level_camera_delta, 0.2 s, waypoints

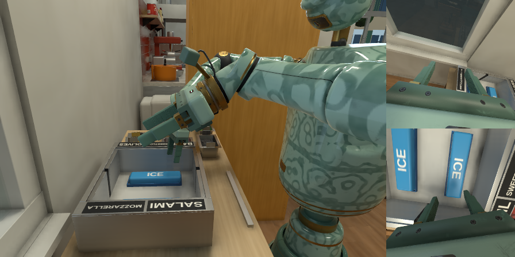R -67 408 817, -15 99 -5, -43 -2 90, 62. L -81 157 418, -86 50 -8, -10 -1 100, 72. Base. Camera 541, 1 34 94, 100 -2 0

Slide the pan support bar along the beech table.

R533477498501481497499 L500500500
